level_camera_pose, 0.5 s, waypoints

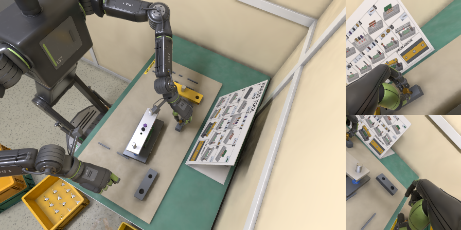R -191 790 151, 0 100 0, 96 0 -26, 26, tips 16 19 107, 17 75 108, 6 44 74, -10 40 66, -21 39 59. L 96 897 441, 0 100 1, -89 -1 46, 8, tips 15 -33 124, 24 -57 125, 6 -56 125, -10 -40 58, -21 -40 53. Base. Camera 972, 6 88 46, 100 -7 0
R452698288500600500596500474026t500500500i500500500m500500500r500500500l500500500 L524724360500600501411499546008t500500500i500500500m500500500r500500500l500500500 B500500500

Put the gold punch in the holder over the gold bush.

Rr500500499l500500499 L524721360500600501411499546000t501492497i499505498m500504498r499499499l500499498
